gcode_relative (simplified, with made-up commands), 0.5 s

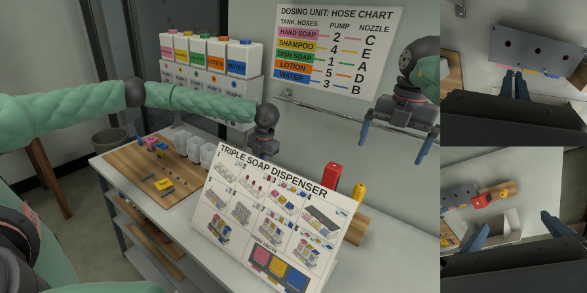R 813 -405 350, 0 0 -100, 0 -100 0, 110. L 838 -38 108, -1 1 -100, 0 -100 -1, 8. Base. Camera 162 -459 669, 62 58 -52, 68 -73 0

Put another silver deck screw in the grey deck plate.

T1 G91 G1 X-0.4 Y0.8 Z0.6
T2 G91 G1 X4.2 Y-10.2 Z-27.7 A0.0 B0.0 C0.0 S0.0
